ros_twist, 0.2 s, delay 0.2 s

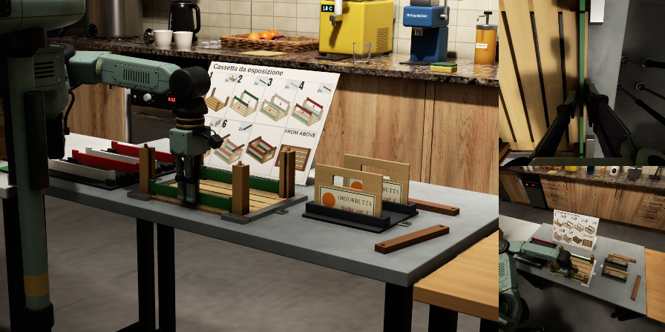R 553 -112 27, 0 0 -100, -100 -2 0, 16. Base. Camera -775 -1318 522, 77 60 -24, 62 -79 1

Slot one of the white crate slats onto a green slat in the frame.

twist: {linear: {x: -0.001, y: 0.000, z: 0.094}, angular: {x: 0.00, y: 0.00, z: 0.00}}
gripper: {position: 0.026}
cmd_vel: {linear: {x: 0.000, y: 0.000}, angular: {z: 0.00}}
